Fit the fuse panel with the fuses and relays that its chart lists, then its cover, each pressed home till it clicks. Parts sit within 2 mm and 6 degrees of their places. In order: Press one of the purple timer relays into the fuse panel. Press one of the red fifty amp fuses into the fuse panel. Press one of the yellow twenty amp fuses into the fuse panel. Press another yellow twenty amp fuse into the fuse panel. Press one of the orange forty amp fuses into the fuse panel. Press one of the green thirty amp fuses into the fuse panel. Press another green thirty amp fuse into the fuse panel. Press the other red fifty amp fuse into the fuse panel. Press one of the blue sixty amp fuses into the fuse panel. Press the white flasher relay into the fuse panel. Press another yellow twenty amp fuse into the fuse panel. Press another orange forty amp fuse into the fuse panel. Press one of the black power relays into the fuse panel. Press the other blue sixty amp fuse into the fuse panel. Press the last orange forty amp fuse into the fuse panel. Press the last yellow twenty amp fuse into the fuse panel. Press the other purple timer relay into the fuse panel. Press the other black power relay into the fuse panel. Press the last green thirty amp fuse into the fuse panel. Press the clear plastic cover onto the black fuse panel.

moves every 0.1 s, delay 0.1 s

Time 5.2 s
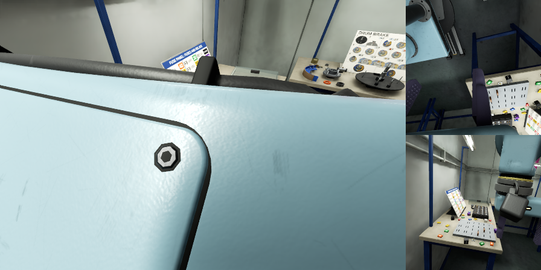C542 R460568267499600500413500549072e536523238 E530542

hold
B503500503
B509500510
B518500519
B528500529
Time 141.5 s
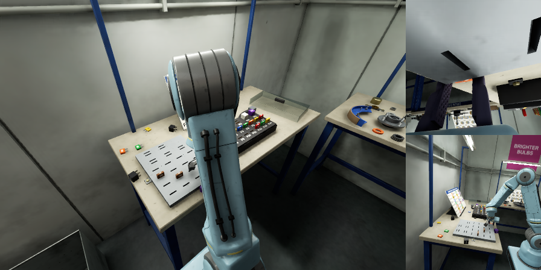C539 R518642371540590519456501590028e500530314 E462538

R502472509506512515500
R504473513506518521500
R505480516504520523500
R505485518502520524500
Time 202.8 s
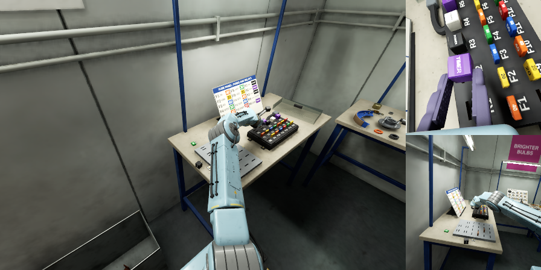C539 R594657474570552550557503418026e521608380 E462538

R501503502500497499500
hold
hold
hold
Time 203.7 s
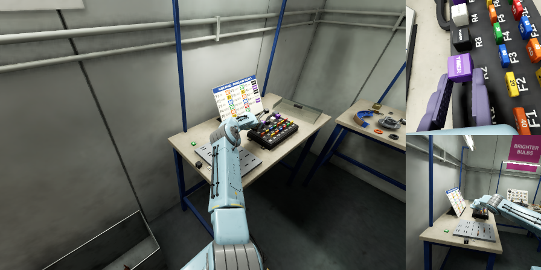C539 R594662476568549554562500422026e522612381 E462538

R500510500
R500506500
hold
hold
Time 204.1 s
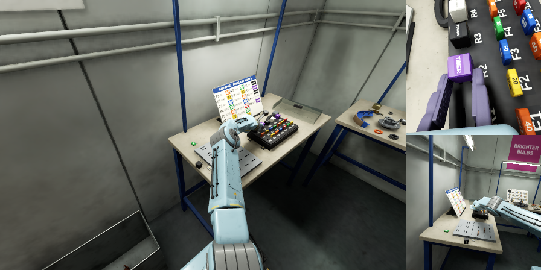C538 R595664477569548555562501421026e522615381 E462538

R499502500
R499500500499500501510
R499500500499500501504
R500499501
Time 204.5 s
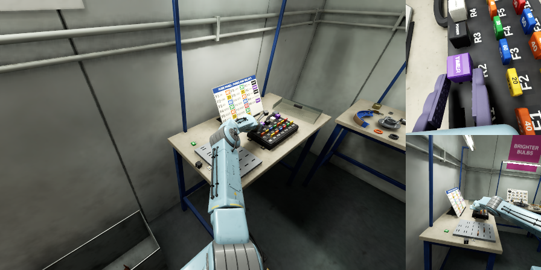C539 R594664476568549554562501421035e522615381 E462538

R504499504
R508499506500499501500
R507501505
R502500502
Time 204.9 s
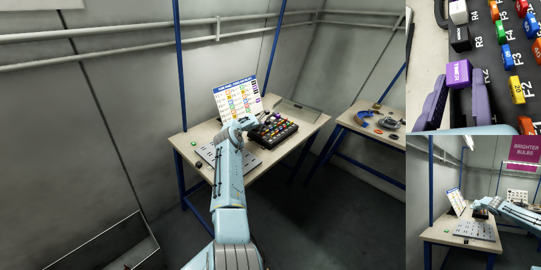C539 R596664478568550555562501422031e526616381 E462538

hold
R499500500500500500469
R500500500
hold
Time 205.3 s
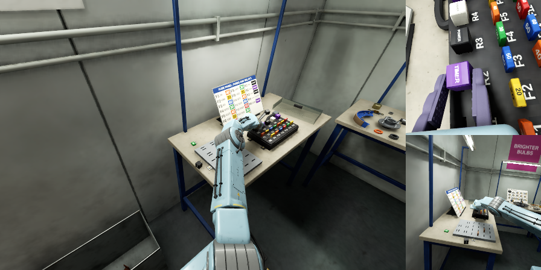C539 R596664478567550555562501422029e527616381 E462538

hold
hold
hold
hold
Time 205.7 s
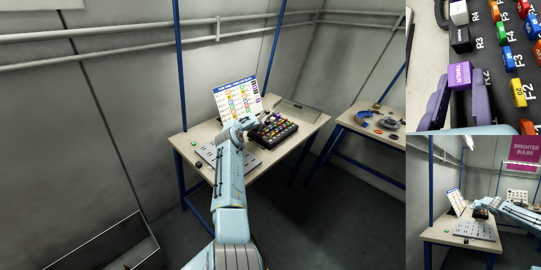C539 R596664478567550555562501422027e527616381 E462538

hold
R500503499500500501500
R500507499499500502500
R500513499497500503500
R500518499497500503500
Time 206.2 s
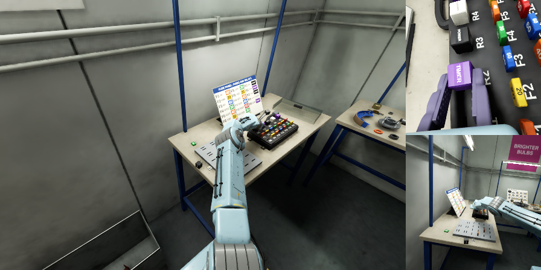C538 R596664478567550555562502422026e527616381 E462538

R500517499497500502500
hold
hold
hold
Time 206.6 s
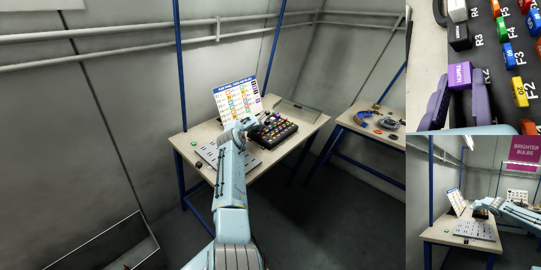C538 R597666479566552554562502422026e529617381 E462538

R500506499499500500500
R500500499500500499510
R500499499
hold
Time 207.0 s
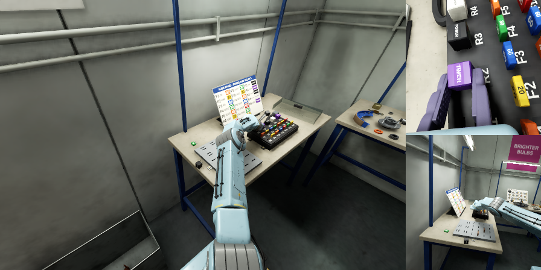C539 R596666478567551554562502422027e528617381 E462538

hold
R499499500
R497494497
R494488494500501500500
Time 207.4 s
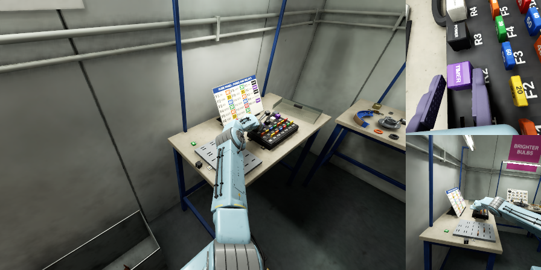C539 R596666478567551554562502422037e528616381 E462538

R486482488503505505500
R478480483506510511500
R469484479511518519500e469467494
R465494476516525526500e470470492
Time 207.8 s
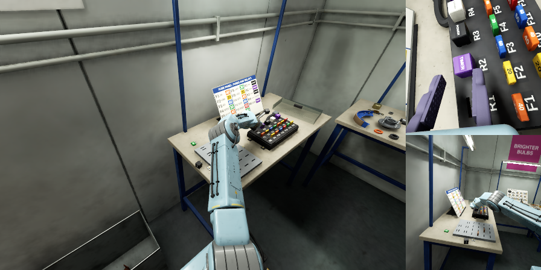C539 R590659473566554552556511418037e519605380 E462538

R462499474517527529500e472470490
R460499472517528530500
R457500472517527529500
R455501472516527529500
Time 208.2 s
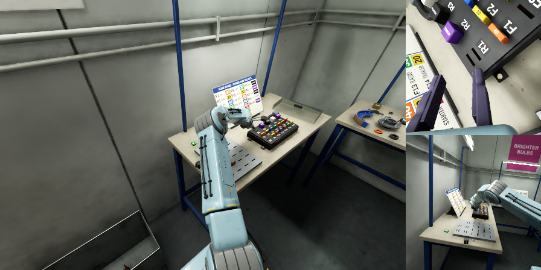C539 R574657462558569543509547412037e506591375 E462538

R452501470515525528500
R450502469514524527500
R447502467512522527500
R445503467511521526500e483467475
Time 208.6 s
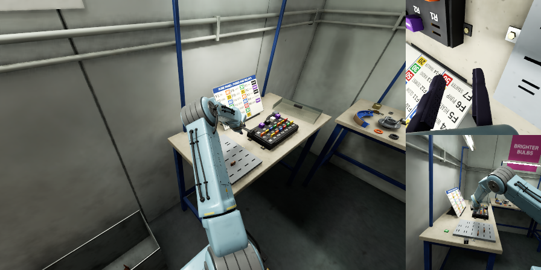C539 R553657448542581542455558432037e497575367 E462538

R445503466510522523500e480472475
R444504466509523521500e480476474
R446505466509525520500e474482474
R447505466508528519500
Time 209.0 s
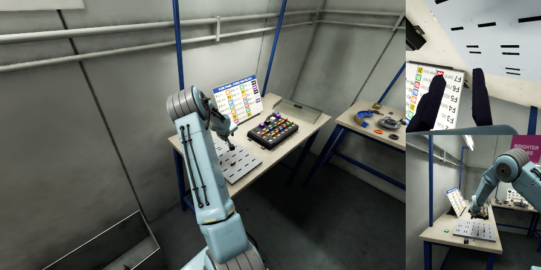C539 R529659433526586544419544462037e489562355 E462538

R449507467508531517500
R453508469508534516500
R455510471508536515500
R458512472508536513500
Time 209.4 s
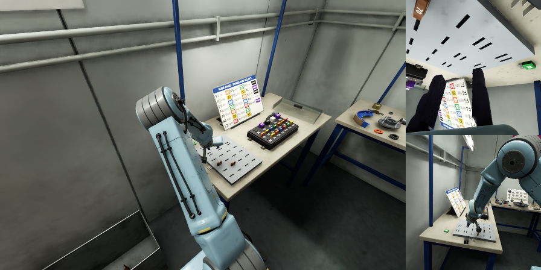C539 R507661419523587544403521510037e471560344 E462538

R465514476507531510500
R473515482505525508500
R484514489503516505500
R493511495501508502500
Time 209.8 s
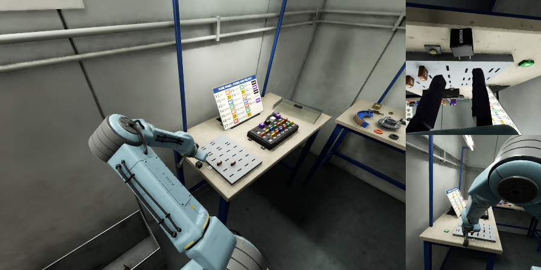C539 R492667408529586541417502555037e446573331 E462538

R499506498
hold
R500500500
hold
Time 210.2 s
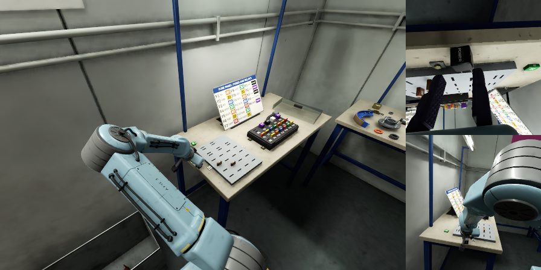C539 R490670406530587540421500561037e442577330 E462538

R500502501
R501507503499501500500
R502513506499503500500e495516508
R503515506e497516509
